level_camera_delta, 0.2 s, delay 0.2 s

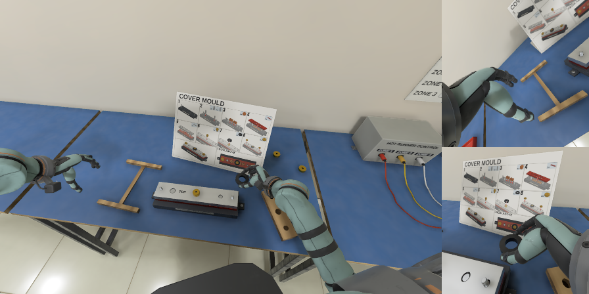R 86 555 357, -70 69 19, 25 -1 97, 29, tips 12 10 104, 13 64 105, 5 38 53. L -394 477 306, 6 100 3, -12 4 -99, 70, tips 13 2 104, 20 -81 105, 5 -81 106. Base. Head -16 45. Camera 648, 1 74 67, 100 -2 0

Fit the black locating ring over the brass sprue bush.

R410491481499476500485t501512499i501489498m500500500 L500500500t500500500i500499500m500500500 B500500500
